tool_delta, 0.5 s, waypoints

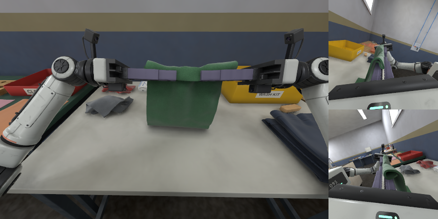R 103 113 303, -100 3 3, 4 43 90, 8. L 19 113 306, 100 3 -3, -2 -44 -90, 7. Base. Head 0 36. Camera 368, 0 58 81, 100 0 0

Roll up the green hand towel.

R503501500500500461501 L504499500501500539499 B500500500 E500500
